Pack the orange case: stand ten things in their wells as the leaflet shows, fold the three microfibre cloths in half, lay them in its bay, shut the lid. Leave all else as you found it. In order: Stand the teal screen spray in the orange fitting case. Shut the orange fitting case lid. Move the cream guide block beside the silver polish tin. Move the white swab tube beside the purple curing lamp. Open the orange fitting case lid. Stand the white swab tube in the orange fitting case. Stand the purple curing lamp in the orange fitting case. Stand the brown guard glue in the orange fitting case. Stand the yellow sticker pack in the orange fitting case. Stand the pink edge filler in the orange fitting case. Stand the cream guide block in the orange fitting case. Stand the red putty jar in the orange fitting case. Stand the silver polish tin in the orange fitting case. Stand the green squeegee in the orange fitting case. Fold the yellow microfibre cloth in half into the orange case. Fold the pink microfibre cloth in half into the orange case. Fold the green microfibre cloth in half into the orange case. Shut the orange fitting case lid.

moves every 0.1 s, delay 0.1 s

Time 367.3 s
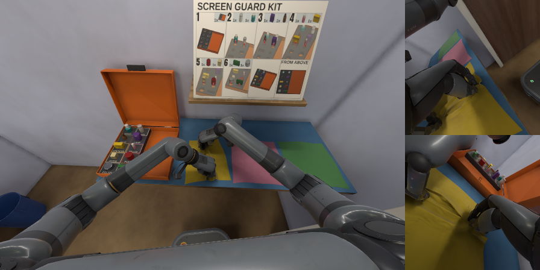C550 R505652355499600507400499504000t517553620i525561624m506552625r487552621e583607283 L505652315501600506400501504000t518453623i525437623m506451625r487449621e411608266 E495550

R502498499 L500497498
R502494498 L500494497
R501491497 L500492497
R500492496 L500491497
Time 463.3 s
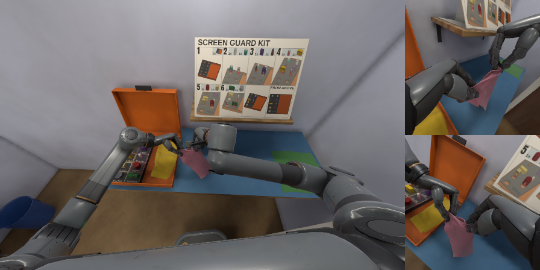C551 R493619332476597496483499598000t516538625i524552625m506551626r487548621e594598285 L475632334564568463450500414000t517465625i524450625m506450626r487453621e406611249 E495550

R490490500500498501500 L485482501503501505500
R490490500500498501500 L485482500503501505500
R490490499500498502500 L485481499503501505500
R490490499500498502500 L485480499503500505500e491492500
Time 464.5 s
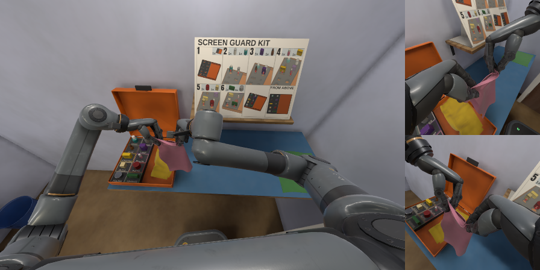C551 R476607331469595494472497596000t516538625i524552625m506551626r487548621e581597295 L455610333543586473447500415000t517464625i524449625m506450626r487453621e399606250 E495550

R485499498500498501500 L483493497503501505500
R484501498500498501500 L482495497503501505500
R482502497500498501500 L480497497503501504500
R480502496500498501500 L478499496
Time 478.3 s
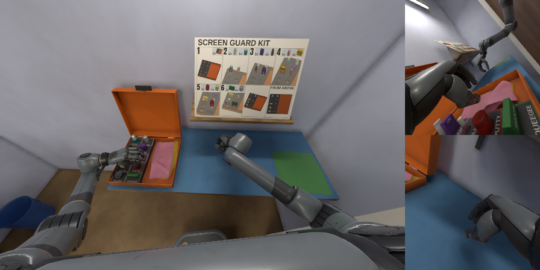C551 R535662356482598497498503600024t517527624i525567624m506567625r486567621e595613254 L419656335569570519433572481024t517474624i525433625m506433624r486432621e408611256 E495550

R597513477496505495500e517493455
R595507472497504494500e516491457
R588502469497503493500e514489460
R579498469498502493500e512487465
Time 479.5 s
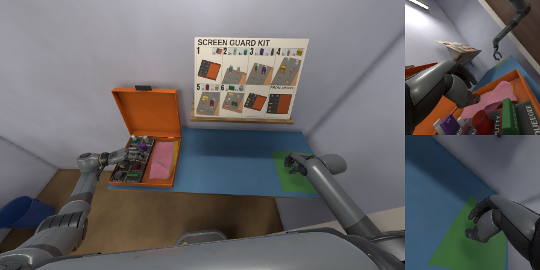C551 R613663330501599490507510599024t517527624i525567624m506567625r486567621e606602222 L419655335569570519433572481024t517474624i525433625m506433624r486432621e408611256 E495550

R500500500
hold
Rt500495500i500505500m500505500r500505500
R500502500t500489500i501510500m500510500r499510500
R499504500t500485500i501515500m500514500r499515500
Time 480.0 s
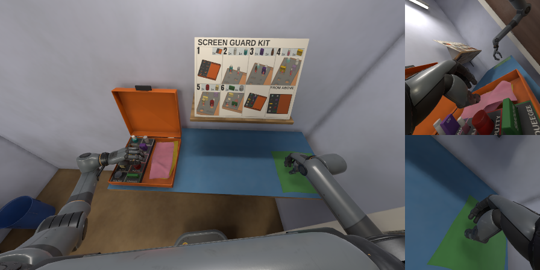C551 R613663330501599489507510599028t517524624i526570625m506569625r485570621e606602222 L419655335569570519433572481024t517474624i525433625m506433624r486432621e408611256 E495550

R499505500t500482500i502517500m500515500r499516500
R500506500t500482500i502518500m500517500r498518500
R501507500t500484500i501515500m500517500r499515500
R500507500r499511500
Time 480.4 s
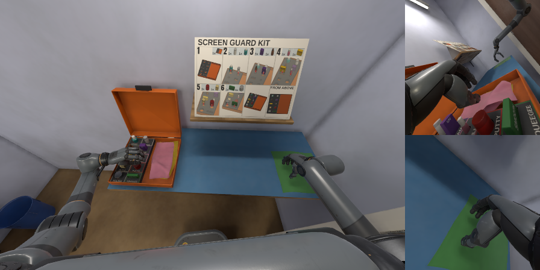C551 R613665330501599489508511599074t517501624i528593625m506592625r483593621e606603222 L419655335569570519433572481024t517474624i525433625m506433624r486432621e408611256 E495550

R500507500
R500507499r500502500
R500507499i500501500
R500507500
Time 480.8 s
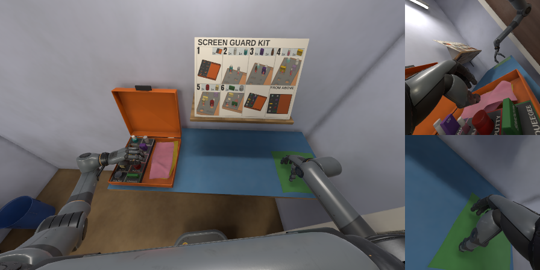C551 R613669330501599489508511599084t517496624i528597625m506598625r483598621e605604223 L419655335569570519433572481024t517474624i525433625m506433624r486432621e408611256 E495550

R500507500
R500507500501500501500
R500508500
R499507500
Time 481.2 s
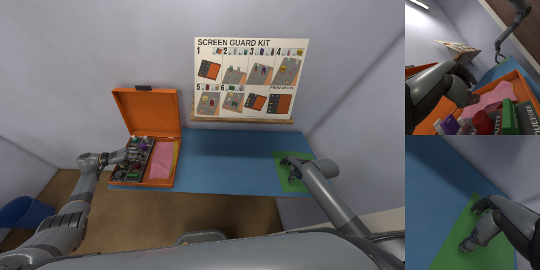C551 R613672330500600490507510599084t517496624i528598625m506598625r483598621e604605223 L419655335569570519433572481024t517474624i525433625m506433624r486432621e408611256 E495550

R499505500
R500504500
R501503500
R500502500
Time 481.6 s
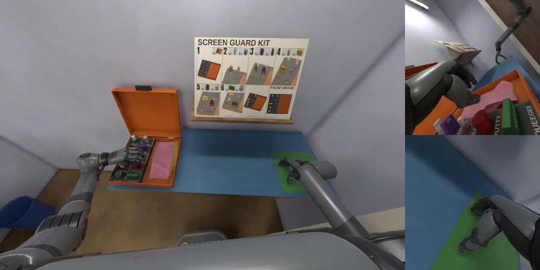C551 R613674330500600490507510599084t517496624i528597625m506598625r483598621e604605223 L419655335569570519433572481024t517474624i525433625m506433624r486432621e408611256 E495550

hold
R500500500
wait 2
R498501502
R497503504
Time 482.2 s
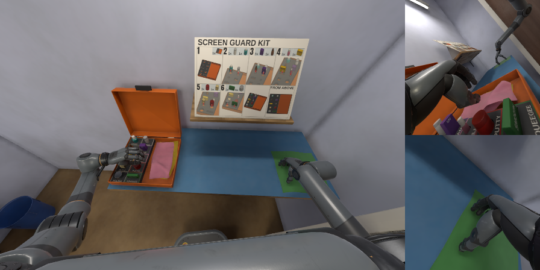C551 R613674330500600490507510599084t517496624i528597625m506598625r483598621e603605223 L419655335569570519433572481024t517474624i525433625m506433624r486432621e408611256 E495550

R498505503
R499505500
R499505499m500501500
hold
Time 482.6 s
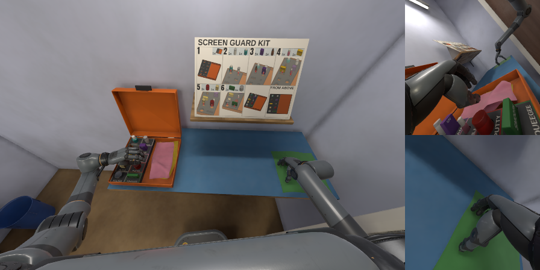C551 R612675332501600491508509599084t517496624i528598625m506597624r483598621e603607225 L420655335569570519433572481024t517474624i525433625m506433624r486432621e409611256 E495550

hold
hold
R499504498m500502500
R499504496
R499504494
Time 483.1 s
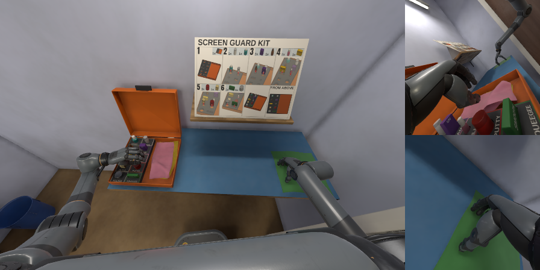C551 R612675331501600492508508599085t517496624i528598625m506598624r483598621e602607224 L419655335569570519433572481024t517474624i525433625m506433624r486432621e409611256 E495550

R499504493i500499500m500501501
R499504492m500499501
R499504491
R499504491m500494501
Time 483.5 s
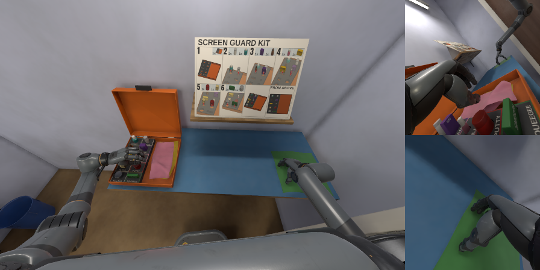C551 R612675329501600492508508599087t517496624i528597625m506604624r483598621e602606222 L419655335569570519433572481024t517474624i525433625m506433624r486432621e409611256 E495550

R499504490m500492501
R499504490m500490502
R499504490m500489502
R500504490m500488501
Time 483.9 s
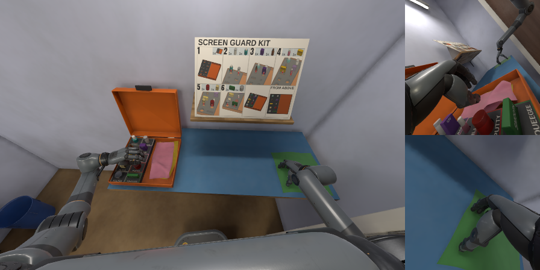C551 R611675326501600492507508599087t517496624i528597625m506603624r483598621e602605219 L420655335569570519433572481024t517474624i525433625m506433624r486432621e409611256 E495550

R500504490m500488501
R500504491m500488501
R500504492m500490501
R500504493
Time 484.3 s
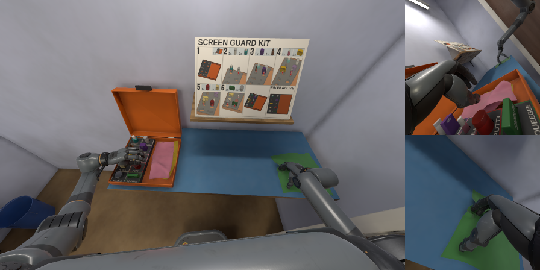C551 R611675324501600492507508599084t517496624i528597625m506597625r483598621e602605217 L420655335569570519433572481024t517474624i525433625m506433624r486432621e409611256 E495550

Rr500499500
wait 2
Rm500494500
R500503496t500504500i499494500m500499500r501494500
R500501495t500510500i499488500m500500499r501488500
R500498495t500511500i499488500m500501500r501487500
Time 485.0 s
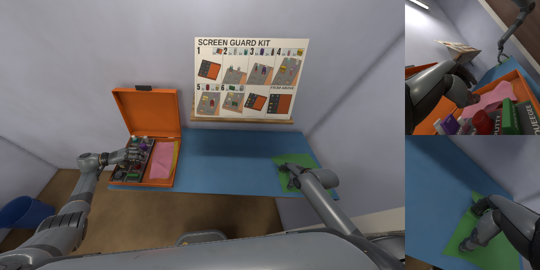C551 R611675323501600492507508599080t517498624i528594625m506596625r483595621e602604216 L420655335569570519433572481024t517474624i525433625m506433624r486432621e409611256 E495550

R500494497t500510500i499488500r501488500
R500490500t500510499i499488500r501488500
R500489501t500509500i500495500r500495500
R500488502t500509500i500495500r500495500
